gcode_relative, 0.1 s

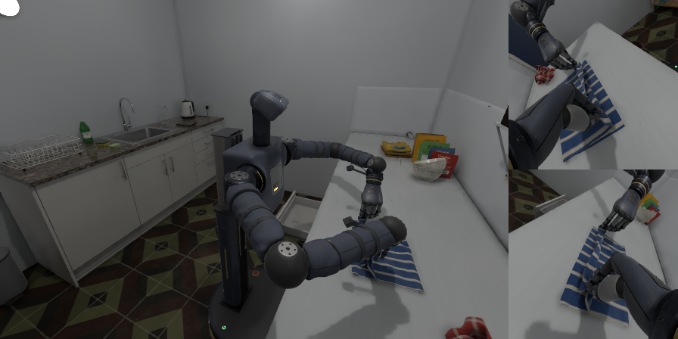R 494 -113 938, -6 0 -100, 1 100 0, 0, tips 13 40 124, 20 45 124, 5 51 126, -12 47 122, -28 49 109. L 470 129 940, -1 0 -100, -3 100 0, 0, tips 15 -42 124, 23 -53 126, 3 -47 125, -12 -47 122, -28 -49 109. Base. Camera 417 -806 1525, -41 82 -41, 90 44 -1

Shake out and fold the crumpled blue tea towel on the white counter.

T1 G91 G1 X8.2 Y0.6 Z8.7 A-0.1 B-0.8 C0.4 S0.0
T2 G91 G1 X9.0 Y0.9 Z10.3 A0.0 B-2.8 C0.4 S0.0
